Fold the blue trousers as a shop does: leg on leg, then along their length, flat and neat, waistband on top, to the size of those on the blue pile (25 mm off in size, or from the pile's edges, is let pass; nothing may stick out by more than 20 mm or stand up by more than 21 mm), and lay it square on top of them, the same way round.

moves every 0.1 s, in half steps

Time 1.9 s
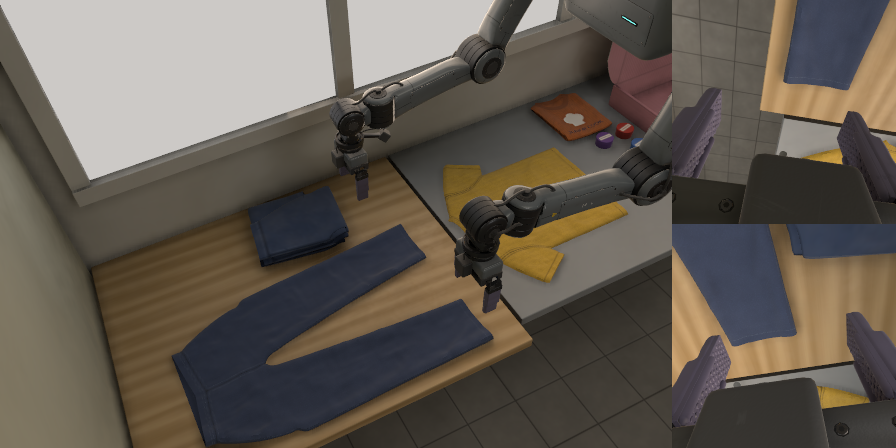C547 R485783542500600500459500591094e567721580 L546774446500600500460500591094e631728477

hold
R500504500 L500504500
R500514500e500514500 L500514500e500514500
R500526500e500528500 L500526500e500528500
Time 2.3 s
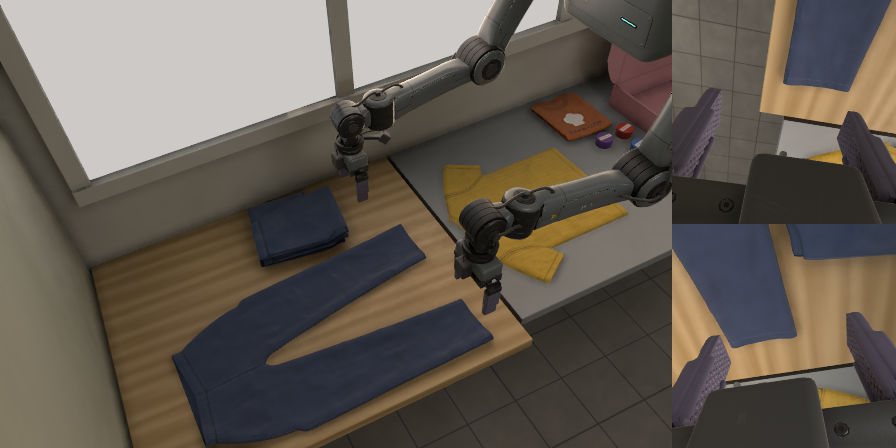C547 R485785542500600500459500591094e567722580 L546776446500600500460500591094e631729477

R500538500e500538500 L500536500e500538500
R500546500e500540500 L500546500e500540500
R500550500e500540500 L500550500e500542500
R500544500e500540500 L500544500e500540500
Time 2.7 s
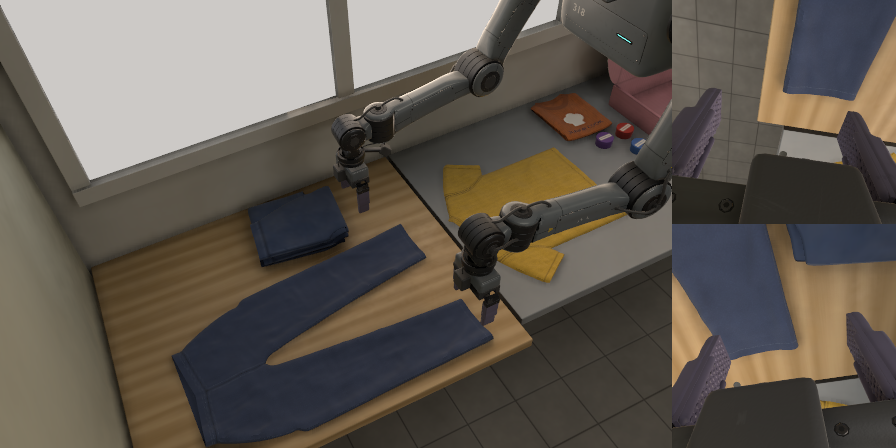C547 R485796542500600500459500591094e567731580 L546786446500600500460500591094e631738477

R500538500e500540500 L500540500e500540500
R500538500e500540500 L500540500e500540500
R500540500e500540500 L500540500e500540500
R500540500e500540500 L500540500e500540500
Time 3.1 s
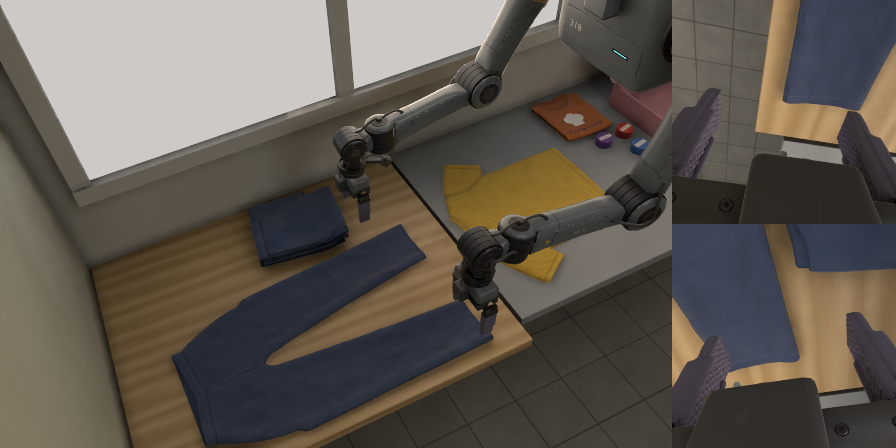C547 R485804542500600500459500591094e567740580 L546795446500600500460500591094e631747477

R500540500e500540500 L500538500e500540500
R500538500e500540500 L500538500e500540500
R500538500e500540500 L500540500e500540500
R500540500e500540500 L500540500e500540500
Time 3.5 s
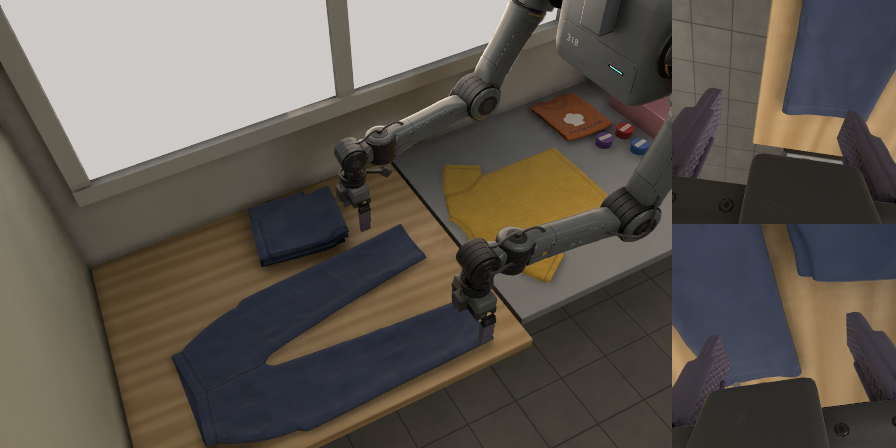C547 R485813542500600500459500591094e567748580 L546804446500600500460500591094e631756477

R500540500e500540500 L500540500e500540500
R500536500e500540500 L500536500e500540500
R500528500e500540500 L500528500e500540500
R500516500e500528502 L500514500e500526500
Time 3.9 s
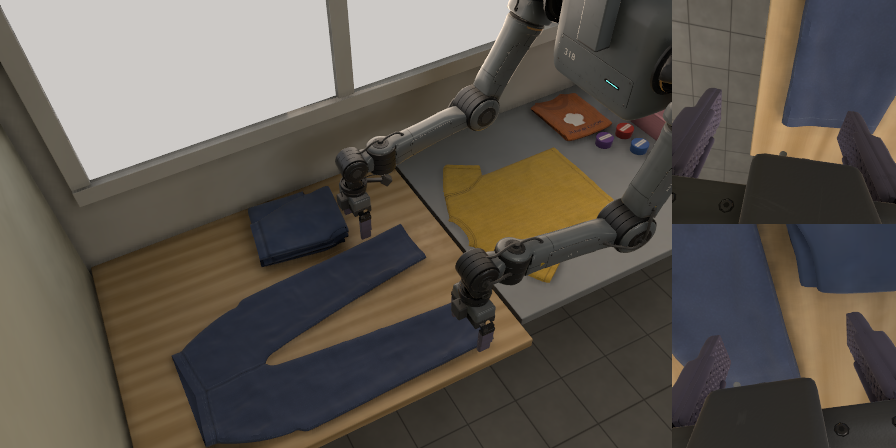C547 R485820542500600500459500591094e567757580 L546811446500600500460500591094e631765477

R500504500
hold
hold
hold
hold
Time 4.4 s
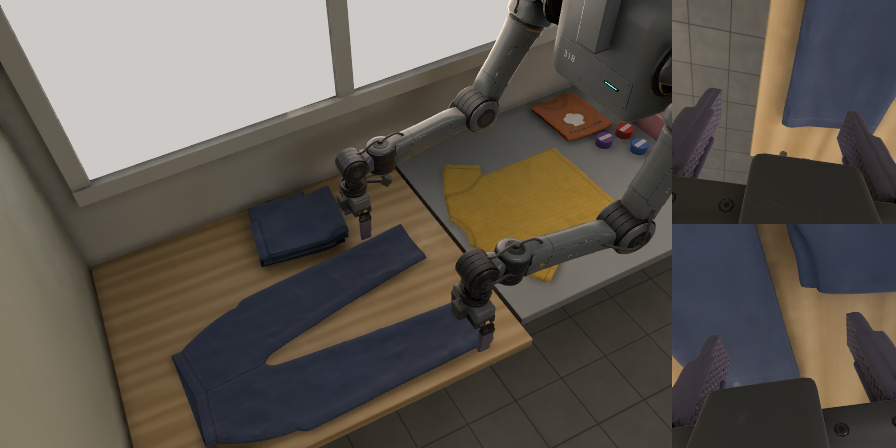C547 R485820542500600500459500591094e567759580 L546811446500600500460500591094e631766477

R504502499500492500460 L500504502500508500460
R508504497500484500460 L499508506500516500460
R512506498500480500460 L501510510500520500460
R512506498500478500500 L500510512500522500500
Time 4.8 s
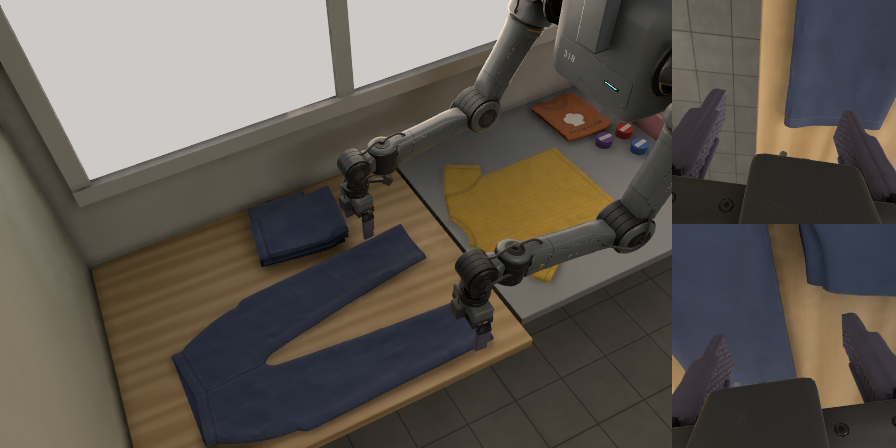C547 R486821542500600500451500587080e568759581 L546813447500600500469500595080e631766478

R515506496500476500470 L500510512500524500470
R515506496500474500500 L498512512500526500500
R517506494500472500500 L498512514500528500500
R517506494500470500500 L500512516500530500500
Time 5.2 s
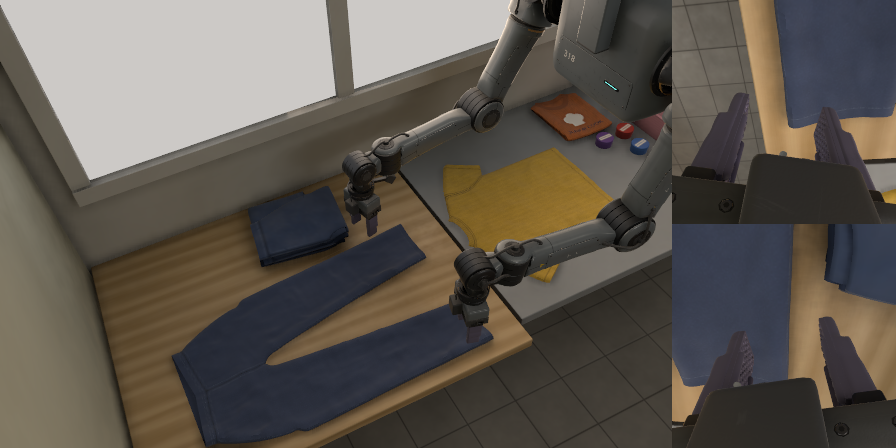C547 R490822541500600500434500575050e570761582 L545815450500600500488500599054e631766479

R519508496500468500500 L500514516500532500500
R519508496500466500500 L500516516500534500500
R519508494500466500500 L498514516500534500500
R519508494500466500500 L498514516500534500500
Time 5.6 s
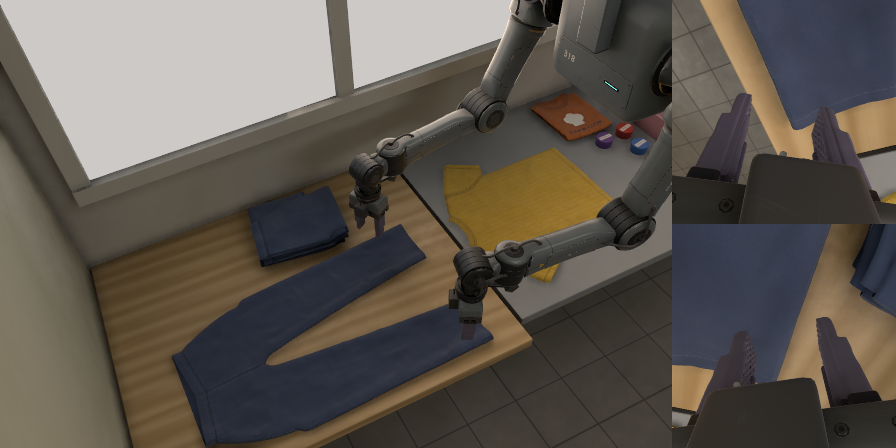C547 R494824540500600500417500556050e573762583 L545818454500600500514500599050e632766480

R521508495500464500500 L498514516500536500500
R521508495500464500500 L500514516500536500500
R521508495500464498500 L500514516502536500500
R519506494500464498500 L498516516502536500500
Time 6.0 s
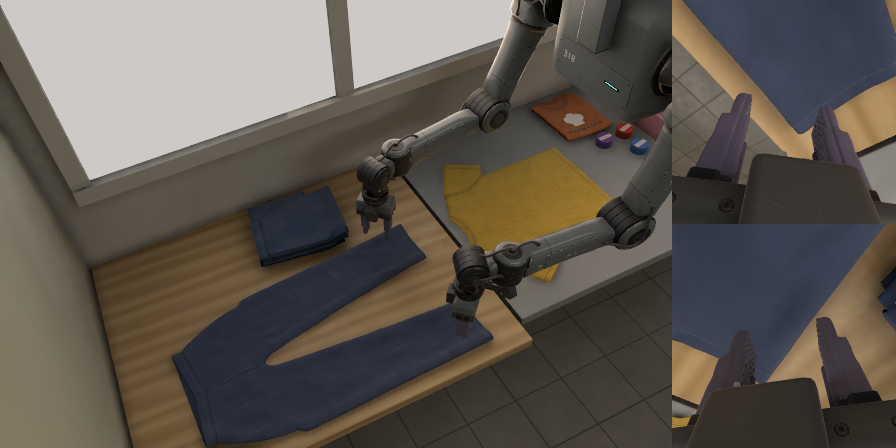C547 R499826539500600501405500531050e576763584 L545821457500600500541500591050e632766481

R519506494498466500500 L498516516500534500500
R521508495498466500500 L500514516500534500500
R521508495500466500500 L500514516500534500500
R519508494500466500500 L498514516500534500500
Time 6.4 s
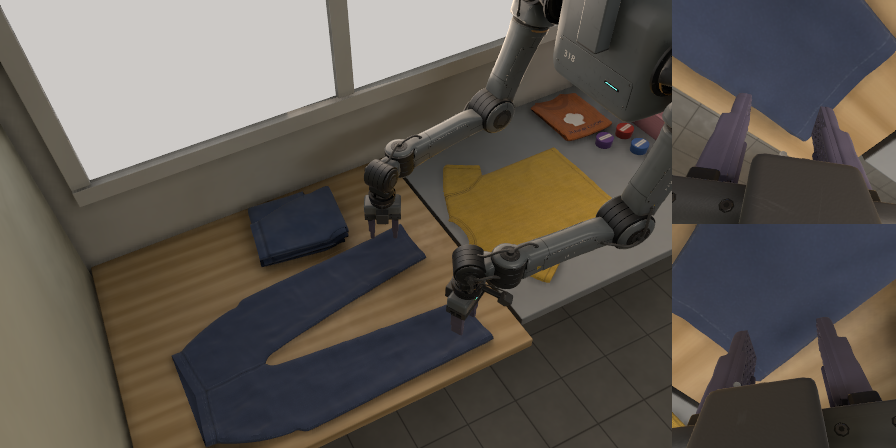C547 R503827537500600500400500505050e578764585 L545825461500600500564500577050e632766481

R517508496500468500500 L498512514500532500500
R519508496500470500500 L500512514500530500500
R519506496500472500500 L500512514500530500500
R517506494500472500500 L498512514500528500500
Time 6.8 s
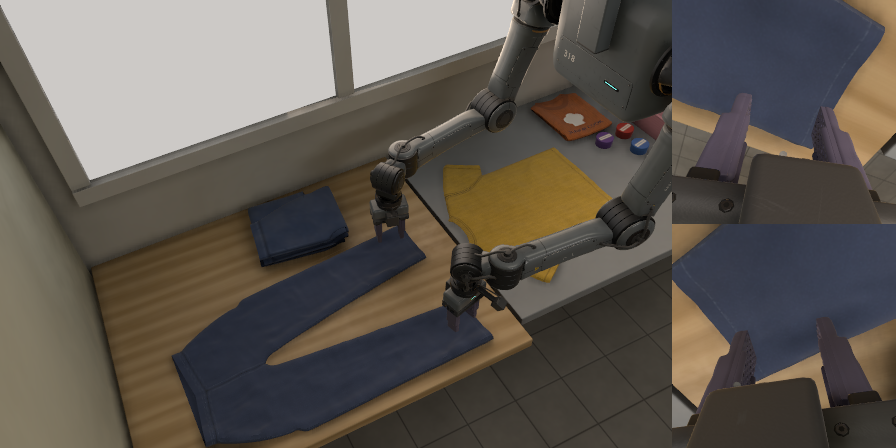C547 R507829537500600500402500481050e580765586 L545827464500600500580500560050e631766480

R513504494500474500500 L498510512500524500500
R513504496500476500500 L499508510500522500500
R512504498500480500500 L499508510500520500500
R510504497500484500500 L501508508500518500500
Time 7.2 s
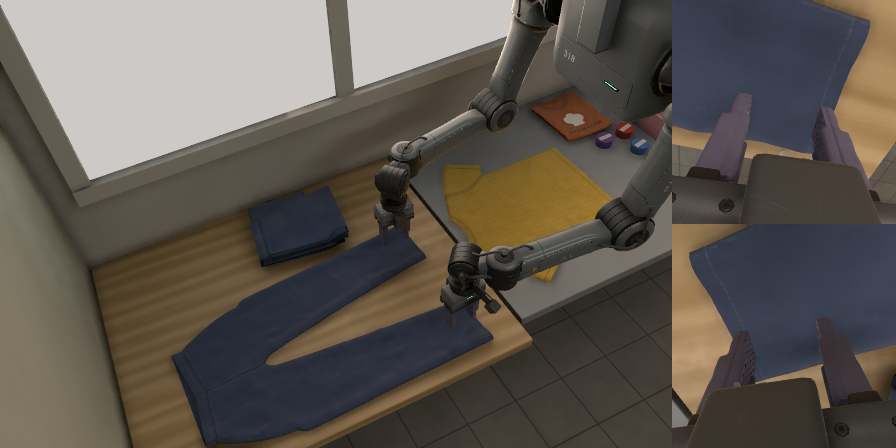C547 R510830536500600500407500464050e581765587 L544829467500600500589500545050e631766479

R504502499500490500500
L500502502
R500500500
hold
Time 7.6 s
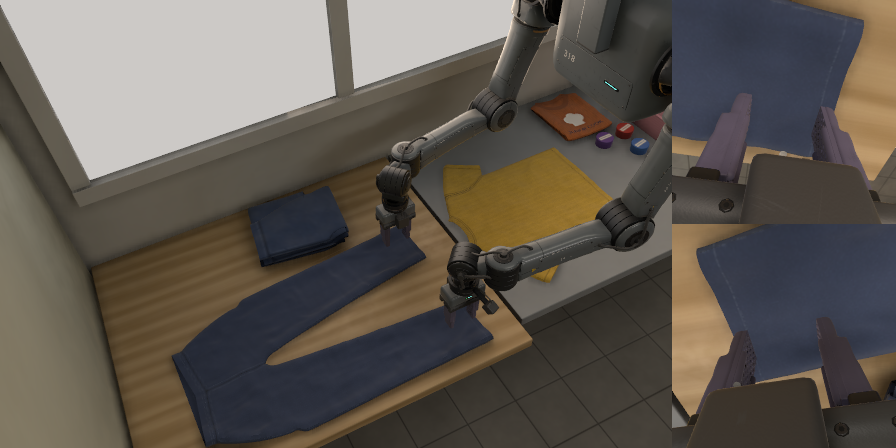C547 R510830535500600500409500459050e581765587 L544830467500600500591500541050e631766479

hold
R502506500 L502504500
R502510500 L502508502
R504512501 L504512503502502500500
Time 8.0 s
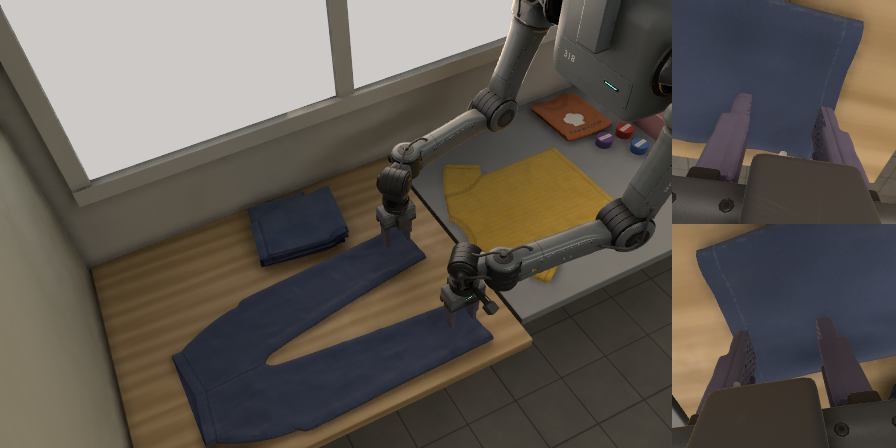C547 R511831535500600500409500460050e581765588 L545831468500600500591500541050e631766479

R502510500 L502512502
R504510503 L502510502
R502510502 L502510502
R504512501 L504510503
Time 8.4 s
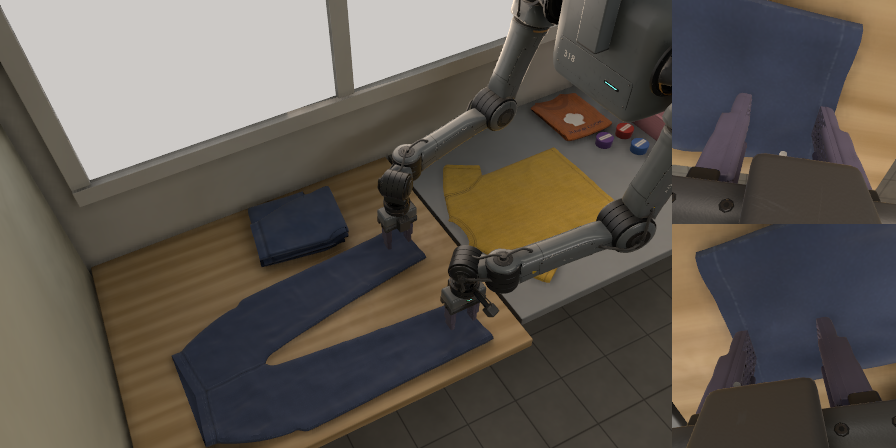C547 R512834536500600500409500460050e581766589 L545834468500600501592500540050e631766478

R502510500500500498500 L504510503
R504510501 L502510502
R502510500 L501512504
R504512503 L503510504
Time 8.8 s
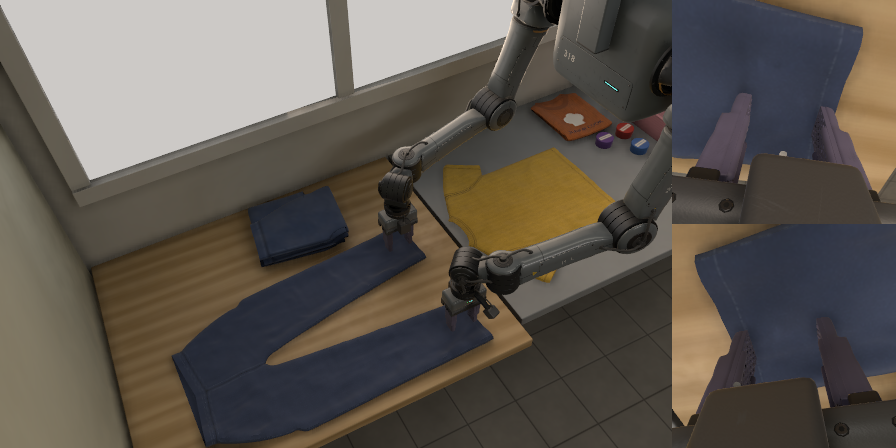C547 R512836536501600500409501460050e580765589 L546836469500600500592500540050e632766477

R504510501 L504510503
R502510500 L500510500
R500510500 L498510500
R498508500 L500508500
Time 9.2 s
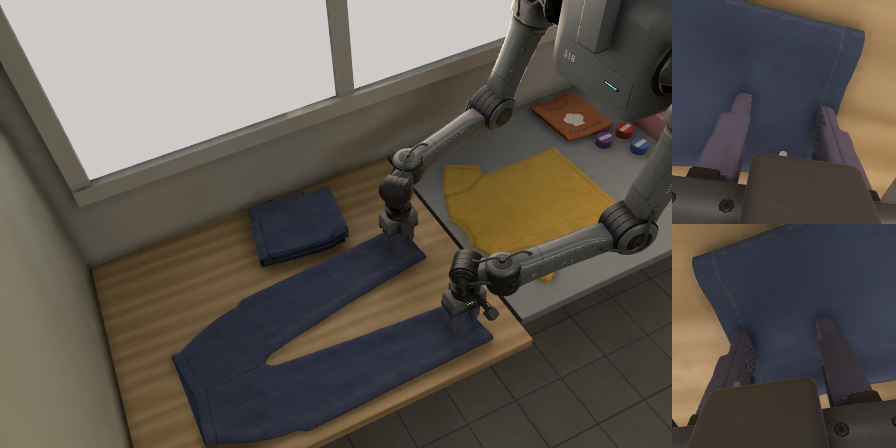C547 R512838536501600500409501460050e580765590 L546838469500600501592500540050e632766477

R500508500 L502508500
R502510500 L502510500
R500510500 L500510500
R498508500 L498508500
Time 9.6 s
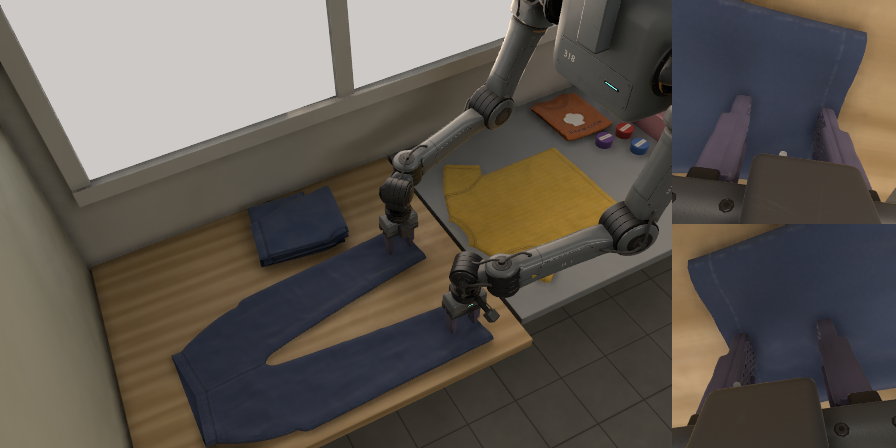C547 R513840536501600500409501460050e579765590 L546840469500600501592500540050e632766476

R500508500 L498508500
R500512500 L500510500
R500500500 L502500500
hold
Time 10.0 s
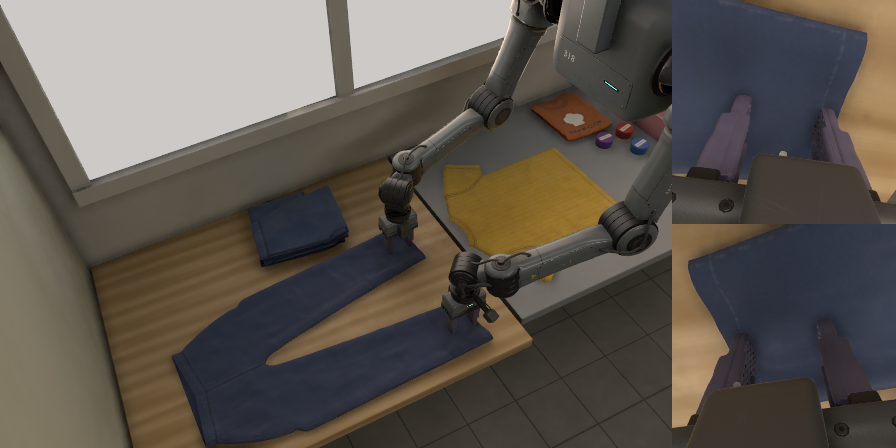C547 R512840536501600500409501460050e579765590 L546840469500600501592500540050e632766476

hold
L500500500
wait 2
R502502500 L500502500
R502504500 L500504500
R502506502 L500506500
hold
R502506500
hold
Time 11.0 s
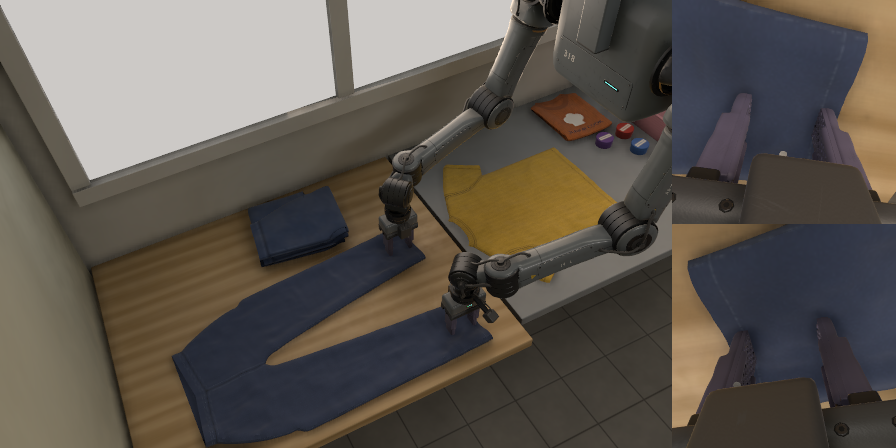C547 R512840536500600500409500460050e579765590 L546840469500600500592500540050e631766476

R502508502498500500492 L502506500500500502492
R502506502
L502504500
hold
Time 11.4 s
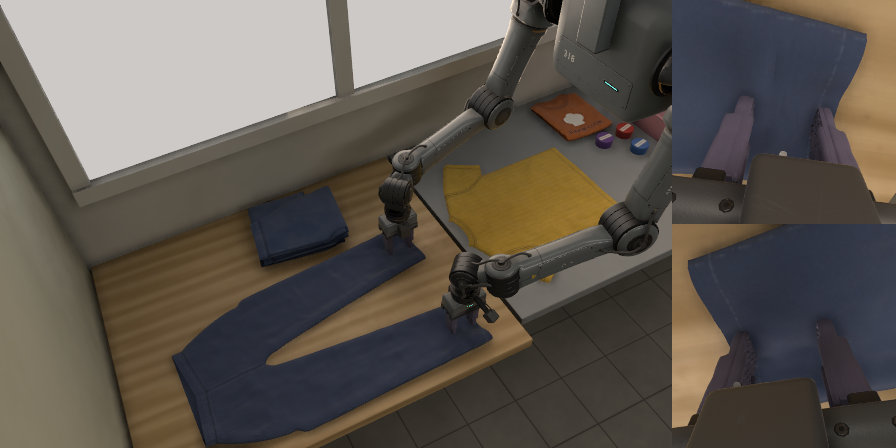C547 R512840536500600499409500460044e579765590 L546840469500600500592500540043e632766475

hold
hold
R504506501502500500493 L502506500500500500494
hold
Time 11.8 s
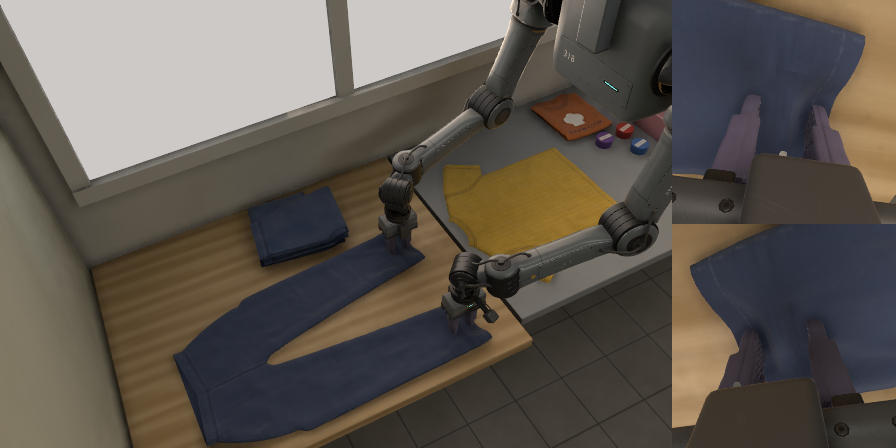C547 R512840536500600500409500460036e579765590 L546840469500600500592500540037e632766475

R504508503
hold
R504506503500500500493 L504506503500500500492
hold
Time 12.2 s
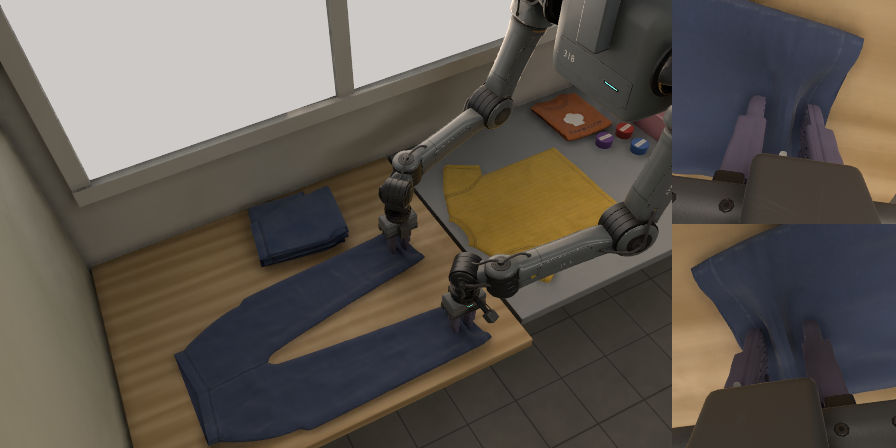C547 R512840536500600500409500460030e579765590 L546840469500600500592500540030e632766475

hold
R504508503
R504508503500500498493 L504504503500500500494
R504506503 L504506503
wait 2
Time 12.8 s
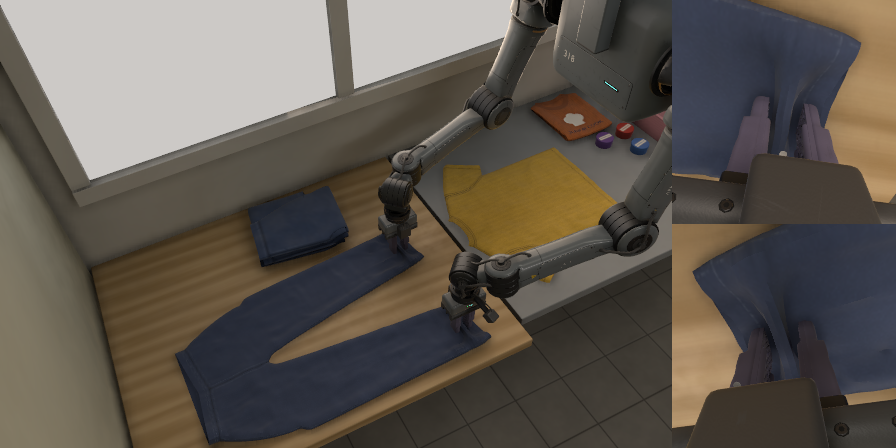C547 R512840536501600500409500460024e579765590 L546840469500600500592500540024e632766475

R504508503500500500493 L502506500500500500493
hold
hold
hold
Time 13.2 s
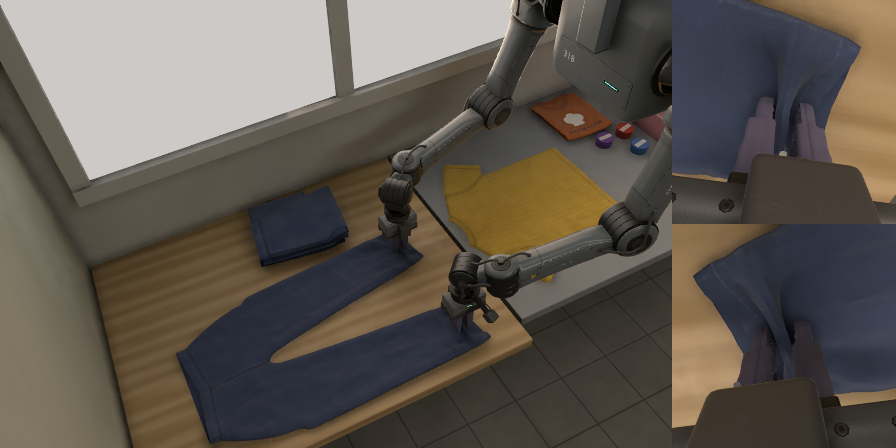C547 R512840536500600500409500460018e579765590 L545840469500600500592500540018e632766475

R506506503500500500493 L504506503500500500493
hold
hold
R504508503
R504508503500500498496 L504508503500500500496
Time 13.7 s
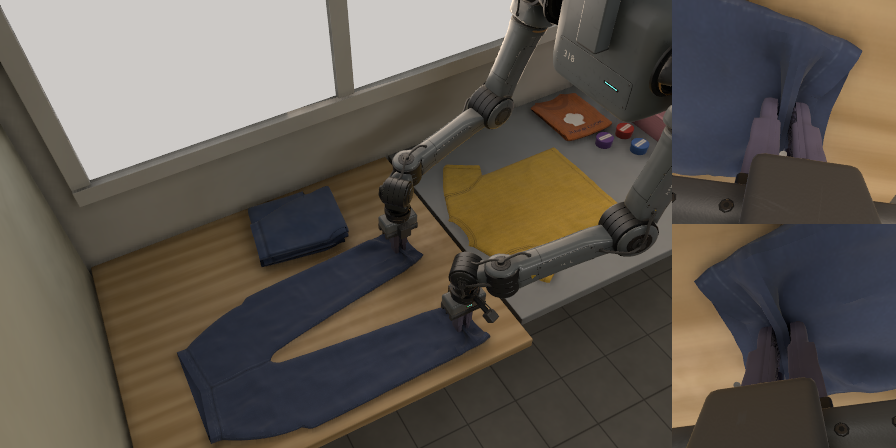C547 R512840536500600499409500460012e579765590 L545840469499600500592500540012e632766475

hold
R506508503500500500495 L504506503500500500495
R506506503502500500495 L504506503500500500495
R506508503502500498495 L504506503500500500495
